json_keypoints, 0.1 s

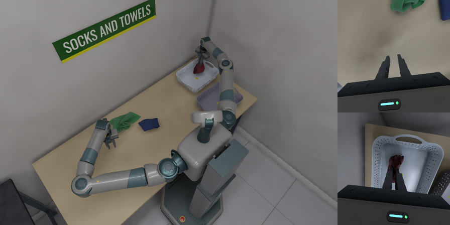R 691 -695 120, 10 -1 -100, -99 -4 -10, 9. L 506 357 141, 0 0 -100, -36 -93 0, 28. Base. Camera -237 527 1487, 42 -39 -82, -66 -75 1
{"right": {"points": [679.0, -693.9, 239.3, 705.1, -694.7, 121.3, 676.0, -695.8, 118.5]}, "left": {"points": [506.2, 357.3, 261.1, 497.8, 334.7, 141.1, 515.1, 379.7, 141.1]}, "base": [0.0, 0.0, 0.000]}

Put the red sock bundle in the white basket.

{"right": {"points": [639.9, -698.0, 189.2, 673.9, -696.7, 73.5, 649.6, -697.5, 69.0]}, "left": {"points": [505.4, 357.7, 261.5, 497.1, 334.8, 141.5, 514.4, 379.8, 141.5]}}
